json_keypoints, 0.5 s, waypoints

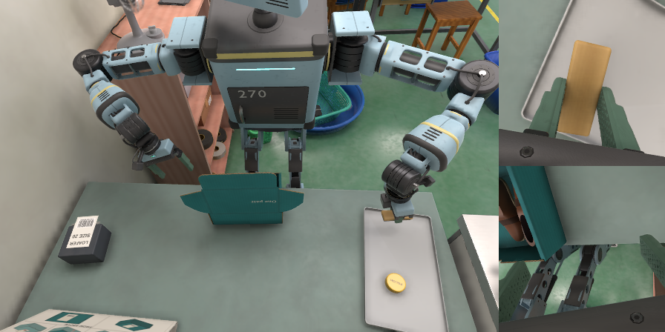R 316 -308 507, 5 35 -94, 5 -94 -35, 110. L 399 413 424, -1 23 -97, 99 12 1, 32. Base. Camera 872 75 1280, -60 -13 -79, -10 99 -9
{"right": {"points": [310.0, -349.7, 619.0, 312.7, -247.1, 529.2, 319.4, -368.6, 484.3]}, "left": {"points": [400.9, 385.3, 540.6, 425.3, 415.7, 424.2, 373.5, 409.7, 423.4]}, "base": [0.0, 0.0, 0.000]}

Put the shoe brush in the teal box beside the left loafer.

{"right": {"points": [310.6, -349.7, 619.2, 313.2, -247.0, 529.4, 319.9, -368.5, 484.4]}, "left": {"points": [354.6, 293.9, 555.8, 377.0, 313.9, 439.2, 359.2, 322.9, 439.0]}, "base": [-0.1, 0.0, 0.000]}
